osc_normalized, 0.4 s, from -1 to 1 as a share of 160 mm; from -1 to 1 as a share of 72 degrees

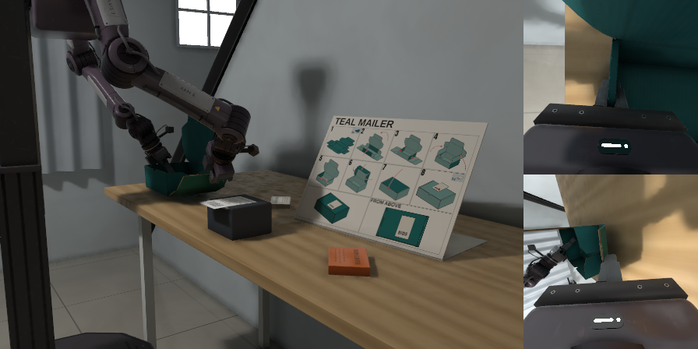R 391 -190 80, 11 76 -64, 0 -64 -77, 0. L 392 184 31, 53 -3 -85, 1 -100 4, 9. Base. Camera -145 -1470 329, 47 87 -17, 88 -48 0

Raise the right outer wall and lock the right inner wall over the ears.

[-0.008, 0.302, 0.174, 0.019, -0.002, -0.004, 0.11, 0.002, -0.006, -0.025, 0.024, -0.001, 0.000, 0.99, 0.000, 0.000, 0.000]
